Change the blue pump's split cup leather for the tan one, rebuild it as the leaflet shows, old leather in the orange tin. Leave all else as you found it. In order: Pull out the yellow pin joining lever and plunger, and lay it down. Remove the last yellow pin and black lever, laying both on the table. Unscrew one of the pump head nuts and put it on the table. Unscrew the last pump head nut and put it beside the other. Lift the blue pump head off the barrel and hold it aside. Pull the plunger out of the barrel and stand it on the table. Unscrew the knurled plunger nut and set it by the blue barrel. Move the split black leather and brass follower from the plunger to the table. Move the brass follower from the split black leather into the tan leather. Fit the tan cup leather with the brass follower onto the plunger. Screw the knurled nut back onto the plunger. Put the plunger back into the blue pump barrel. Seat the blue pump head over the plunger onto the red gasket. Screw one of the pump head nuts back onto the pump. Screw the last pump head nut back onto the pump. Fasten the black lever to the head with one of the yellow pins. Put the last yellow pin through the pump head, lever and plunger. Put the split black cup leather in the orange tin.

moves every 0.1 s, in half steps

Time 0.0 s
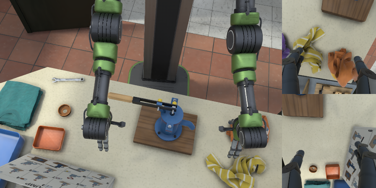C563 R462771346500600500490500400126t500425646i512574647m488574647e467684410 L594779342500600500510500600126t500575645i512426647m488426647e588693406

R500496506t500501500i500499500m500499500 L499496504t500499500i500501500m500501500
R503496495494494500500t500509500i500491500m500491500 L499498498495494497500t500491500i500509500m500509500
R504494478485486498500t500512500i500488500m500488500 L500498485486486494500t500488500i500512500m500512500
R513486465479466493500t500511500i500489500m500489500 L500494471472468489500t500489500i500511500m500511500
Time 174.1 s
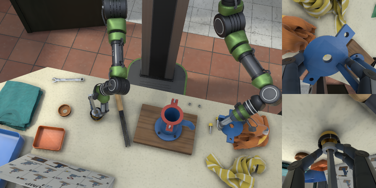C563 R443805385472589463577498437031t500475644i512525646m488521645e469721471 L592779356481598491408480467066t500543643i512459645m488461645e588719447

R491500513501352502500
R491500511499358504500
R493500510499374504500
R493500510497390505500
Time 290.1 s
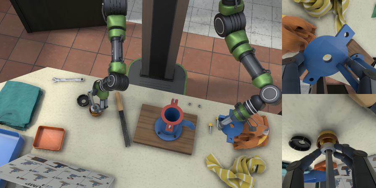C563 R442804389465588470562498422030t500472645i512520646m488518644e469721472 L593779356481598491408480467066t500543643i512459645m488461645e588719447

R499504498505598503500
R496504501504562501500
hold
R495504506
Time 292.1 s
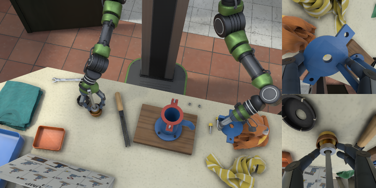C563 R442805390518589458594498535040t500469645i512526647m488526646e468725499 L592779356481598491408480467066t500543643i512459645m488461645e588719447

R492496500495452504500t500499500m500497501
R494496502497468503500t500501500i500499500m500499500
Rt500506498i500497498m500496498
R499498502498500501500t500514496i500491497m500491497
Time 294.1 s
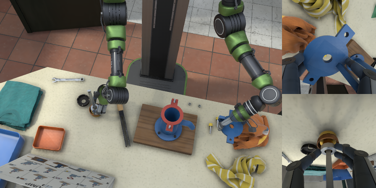C563 R442805389455588485532501405033t500472645i512522646m488520645e469716457 L593779356482598491408480467066t500543643i512459645m488461645e588719447

R493500510501402498500t500498500i500504500m500504500
R491498513500370500500t500497500i500504500m500505500
R491496513500352500500
R491494513499350502500i500503501m500503501
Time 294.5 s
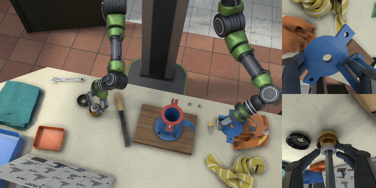C563 R442805389476589462583499445040t500468645i512526646m488525645e468723478 L592779356481598491408480467066t500543643i512459645m488461645e588719447

R491494511499354502500t500501500i500504500m500503501
R492494509497366503500t500501500i500503500m500504501
R492496507497380503500t500500501i500503500
R491496505496398501500m500503501
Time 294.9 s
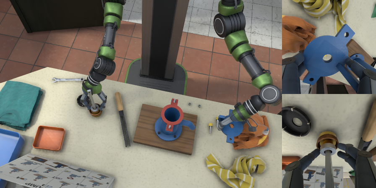C563 R442805390507590456599498513044t500469645i512530646m488529646e468725496 L592779356481598491408480467066t500543643i512459645m488461645e588719447

R490496503496416501500t500503501i500497501m500497501
R490494503494436502500t500505500
R492494500494452502500t500501499i500495500m500495500
R494496500496470501500i500495500m500495500
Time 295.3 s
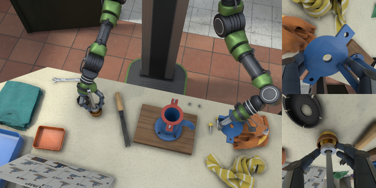C563 R441805390522589460589499546039t500470646i512526647m488525647e468725499 L592779356482598491408480467066t500543643i512459645m488461645e588719447

Rt500503500i500499500m500499500
R499498502498500501500t500508499i500496499m500497499
R501500504500516500500t500514497i500492498m500493498
R504504505500534500500t500515495i500491497m500491497
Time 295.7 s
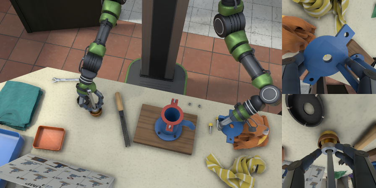C563 R441805390522589459589499546032t500474645i512523646m488522646e468725499 L592779356482598491408480467066t500543643i512459645m488461645e588719447

R506504505500550500500t500515495i500490497m500491497
R506504505500568500500
R506504505501584502500m500493498
R505504503501604502500
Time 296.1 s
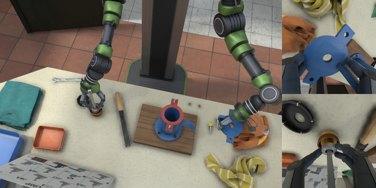C563 R441805390507589455599498512031t500474645i512523646m488521645e468725498 L592779356482598491408480467066t500543643i512459645m488461645e588719447

R506504500501620504500m500494499
R506504498501636504500
R507504496501648504500
R505504494501652504500
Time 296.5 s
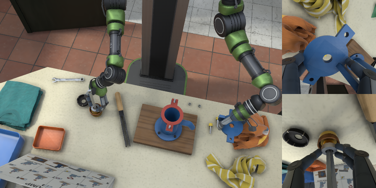C563 R442805390475589461583498444031t500474644i512523646m488521644e468724485 L593779356481598491408480467066t500543643i512459645m488461645e588719447

R504504493504650505500
R500502494505626503500
R499502496505598503500
R496502499504560501500
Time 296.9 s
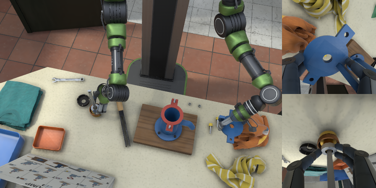C563 R443805389456588485532500405031t500474644i512522645m488520644e469717460 L593779356481598491408480467066t500543643i512459645m488461645e588719447

hold
R495502504502514499500
hold
hold
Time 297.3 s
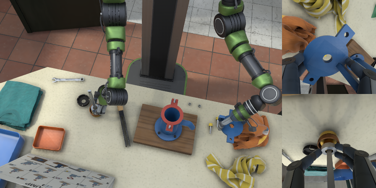C563 R443805389455588489523500403031t500474644i512523646m488521644e469714454 L593779356481598491408480467066t500543643i512459645m488461645e588719447

hold
R495502504502488501500t500511497i500493498m500495499
R493500504502470501500t500504499i500498500m500498500
R494500508500434500500t500499500i500501500m500501500
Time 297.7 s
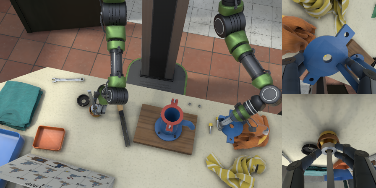C563 R442805389455588486531500405032t500473645i512523646m488520644e469715456 L593779356481598491408480467066t500543643i512459645m488461645e588719447

R493500510500398500500t500498500i500502500m500502500
R491500513500368500500t500497500i500504500m500504500
R491498513501352502500m500505501
R489496514501348502500m500504501
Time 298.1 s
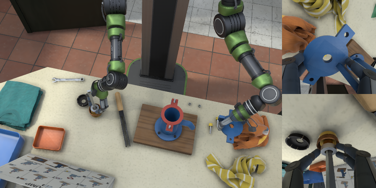C563 R442805389476589462583499445039t500470645i512527646m488525645e468723478 L592779356481598491408480467066t500543643i512459645m488461645e588719447

R491494511499352504500t500501500
R490494509497366503500t500501500
R492494507497382503500t500499500i500503500m500503500
R491494505497400503500m500503500
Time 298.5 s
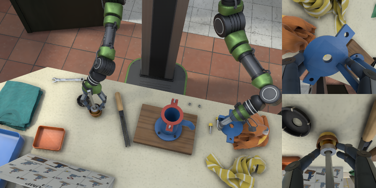C563 R442805390507589456599498513042t500469645i512528646m488527645e468725496 L592779356481598491408480467066t500543643i512459645m488461645e588719447

R492494502497416503500t500499501i500497501m500498502
R492496502494436502500t500499501i500496501m500498502
R492496500496452501500m500497501
R492496502496468501500i500495500m500496500
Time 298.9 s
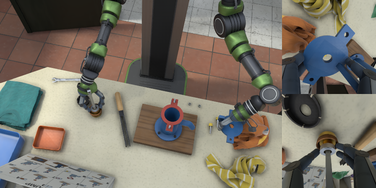C563 R441805390522589460589499546041t500468646i512525647m488525647e468725499 L592779356481598491408480467066t500543643i512459645m488461645e588719447

Rt500505499i500497499m500497499
R497498503498500501500t500512497i500493498m500493498
R501502504500516500500t500505500i500499500m500498500
R503504503500534500500t500502500i500499500m500499500
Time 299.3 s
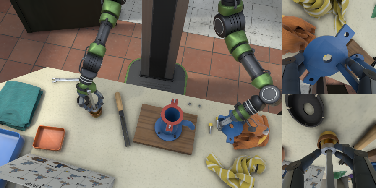C563 R441805390522589459589499546033t500472645i512522646m488522646e468725499 L592779356482598491408480467066t500543643i512459645m488461645e588719447

R506504505500550500500t500506499i500494499m500496499
R506504505500568500500t500513496i500490497m500491497
R505502503501584502500t500516495i500490497m500489497
R504500501499604502500t500517495i500491497m500489497
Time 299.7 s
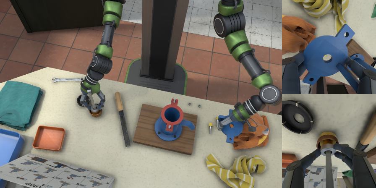C563 R442805390507589455599499512031t500473645i512520646m488521645e468725498 L592779356482598491408480467066t500543643i512459645m488461645e588719447

R504500501499620502500
R506500498499636502500
R505502496501646504500i500490497m500488497
R505502494503652503500
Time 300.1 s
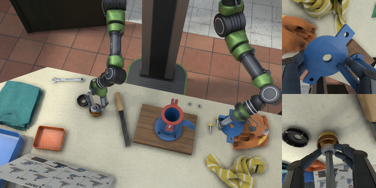C563 R442805390475588461583499444031t500474645i512520646m488522646e468724485 L593779356481598491408480467066t500543643i512459645m488461645e588719447

R503500495503648503500
R501500496504626501500
R498500499504596501500t500511497i500492498m500491498
R497498503504548499500t500504499i500497499m500497499
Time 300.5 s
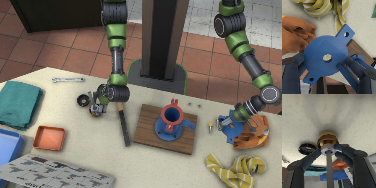C563 R443805389455588485532500405031t500473645i512520646m488522646e470717460 L593779356481598491408480467066t500543643i512459645m488461645e588719447

R495496506504502499500t500499500i500501500m500501500
R495496510502448499500t500498500i500502500m500502500
R493496512501402498500t500497500i500503500m500503500
R492496515499370498500t500496500i500504500m500504500
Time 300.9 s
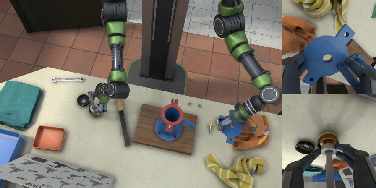C563 R442805389462589474556500417037t500470645i512524646m488525646e469719465 L592779356481598491408480467066t500543643i512459645m488461645e588719448

R491496513500352500500m500504500
R491494511501350502500t500499500
R492494509499354502500t500501500m500501500
R492494507499366502500i500504500m500502500
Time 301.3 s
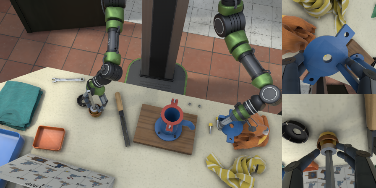C563 R442805390492589456598499481041t500469645i512526646m488528646e468725490 L592779356481598491408480467066t500543643i512459645m488461645e588719447

R493496506496380501500t500500501m500503501
R493496504496398501500
R492496502494416502500t500503501i500497501m500497501
R492494500494436502500t500501500m500495500
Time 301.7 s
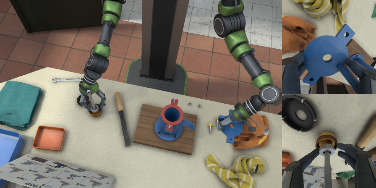C563 R442805390517589458594498535043t500468646i512528646m488529647e468725499 L592779356481598491408480467066t500543643i512459645m488461645e588719447

R492494500494452502500m500495500
R494496500496470501500t500500499i500495500m500495500
Rt500504499i500498499m500499499
R499498502498500501500t500510498i500495499m500496499
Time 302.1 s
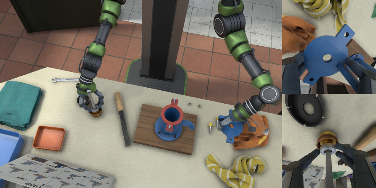C563 R441805390524589460587499550038t500469645i512524646m488524646e468725499 L592779356482598491408480467066t500543643i512459645m488461645e588719447

R501500504500514500500t500515496i500492497m500492497
R504502505500534500500t500517495i500490497m500490497
R506504505500550500500
R506504505500568500500t500515496i500489497m500491498
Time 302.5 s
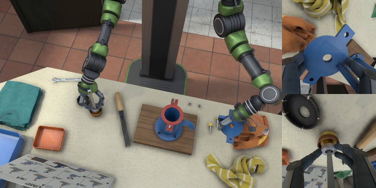C563 R441805390517589457594499534030t500474644i512522645m488521645e468725499 L592779356482598491408480467066t500543643i512459645m488461645e588719447

R505504503501584502500
R504502501501604502500
R504502501501620504500
R506504498501636504500
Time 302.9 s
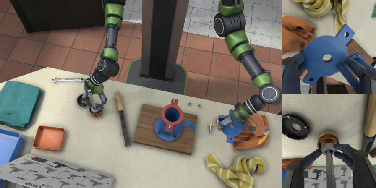C563 R442805390492589455598498480030t500474644i512521646m488520645e468725495 L593779356481598491408480467066t500543643i512459645m488461645e588719447

R505504496501648504500
R505504494501654504500
R502504493503650503500
R498502494505628503500
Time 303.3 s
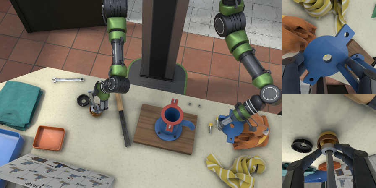C563 R443805389462588473554498416030t500474644i512521645m488520644e469721472 L593779356481598491408480467066t500543643i512459645m488461645e588719447

R497502497505598503500
R494502500505562503500
hold
hold
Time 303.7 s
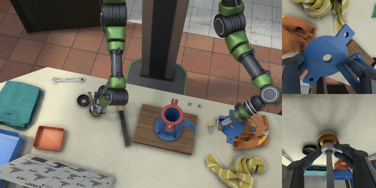C563 R443805389454588489523500403030t500474644i512521645m488520644e469714455 L593779356481598491408480467066t500543643i512459645m488461645e588719447

hold
hold
hold
R493502506502488499500t500511497i500492498m500494499
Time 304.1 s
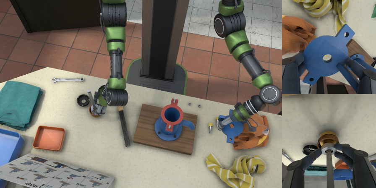C563 R443805389454588490523500403030t500474644i512521646m488520645e469714454 L593779356481598491408480467066t500543643i512459645m488461645e588719447

R493500506502470499500t500504499i500497499m500498500
R492500509500434500500t500499500i500501500m500501500
R491500511499398498500t500498500i500502500m500502500
R491500513500368500500t500497500i500503500m500504500
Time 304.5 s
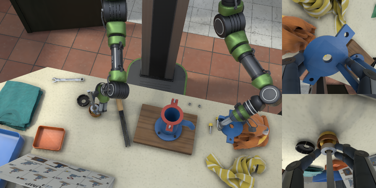C563 R442805389462589474555499417034t500471645i512523646m488521644e469719465 L592779356481598491408480467066t500543643i512459645m488461645e588719447

R489498514500352500500t500497500i500504500m500505501
R489496514499348502500m500504501
R489494512499352504500t500500499m500503500
R491494511497366505500t500501500m500501500
